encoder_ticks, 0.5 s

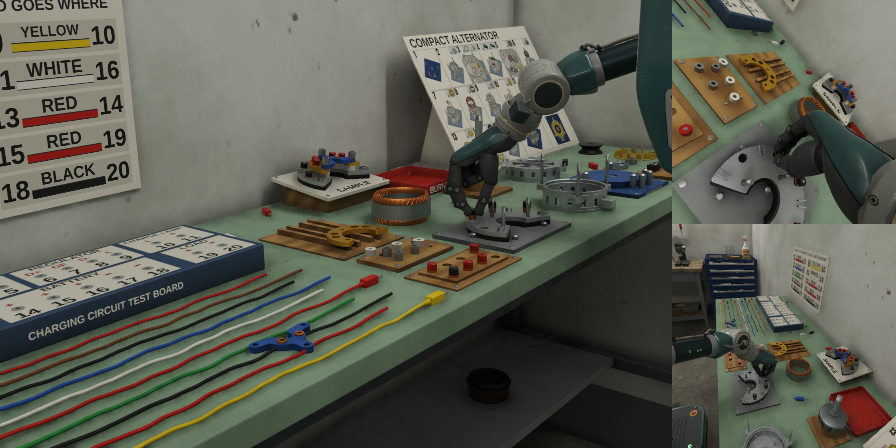R joints 83 73 -103 107 66 -37 25, 528 -276 36, 0 0 -100, 94 35 0, 3, tips 15 38 125, 24 54 125, 6 59 126, -10 43 56, -22 42 51. Torso joints 713. Base. Camera -178 815 368, 66 -71 -27, -74 -67 -4
2988,2879,878,3269,2798,1630,2336,3,15,38,125,24,54,125,6,59,126,-10,43,56,-22,42,51,713,0,0,2048

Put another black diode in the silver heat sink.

2985,2879,877,3272,2792,1629,2342,0,14,48,122,23,51,124,6,52,123,-10,42,57,-21,42,51,713,0,0,2048
